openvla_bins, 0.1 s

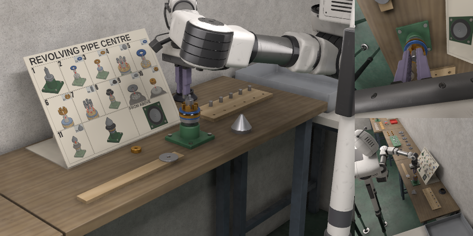R 16 -77 1576, 1 93 37, -72 -25 64, 11. Base. Camera 1524, -2 -93 -37

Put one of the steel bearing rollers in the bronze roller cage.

128 131 129 128 128 128 14 128 128 128
